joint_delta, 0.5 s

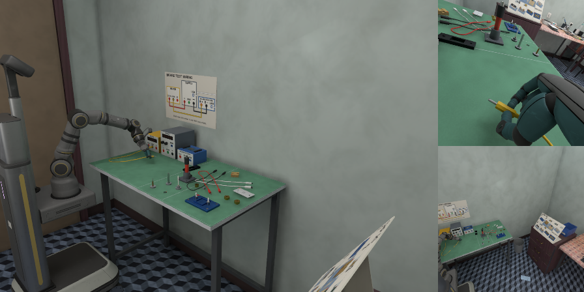R joints 29 16 21 97 -51 74 141, 467 -207 32, 33 -23 -91, -55 -83 0, 1, tips 16 28 90, 16 46 92, 6 37 53. Torso joints 318. Base. Camera -538 -1628 649, 71 64 -30, 67 -74 2

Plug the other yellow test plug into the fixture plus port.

R499499500500500501500499t501505498i501495497m500500500 B499414500
